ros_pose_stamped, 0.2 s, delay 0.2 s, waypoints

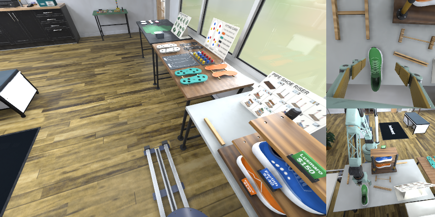R 577 -489 196, -1 2 -100, 66 75 1, 116. Base. Head 37 48. Camera 43 258 731, 53 41 -74, 61 -80 0
pose: {position: {x: 0.5766, y: -0.4887, z: 0.1961}, orientation: {x: -0.353, y: -0.936, z: -0.009, w: 0.010}}
gripper: {position: 0.1164}
base: {forward: 0.0000, left: 0.0000, turn_left: 0.000}
head: {pan: 0.651, tilt: 0.836}

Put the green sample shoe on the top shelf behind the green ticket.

pose: {position: {x: 0.6112, y: -0.5400, z: 0.1495}, orientation: {x: -0.294, y: -0.956, z: -0.002, w: 0.000}}
base: {forward: -0.0004, left: -0.0005, turn_left: 0.000}
head: {pan: 0.634, tilt: 0.838}
